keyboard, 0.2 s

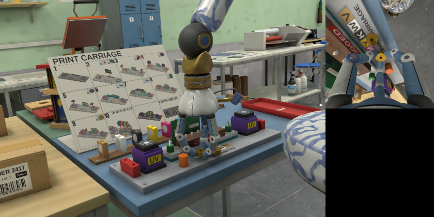R 67 282 695, -1 100 0, -40 -1 -92, 19, tips 0 -15 146, 16 11 146, -16 10 146. Base. Camera 304, -2 24 97, 100 8 0

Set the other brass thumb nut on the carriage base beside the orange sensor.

> f2 x15 index -1 -1 0
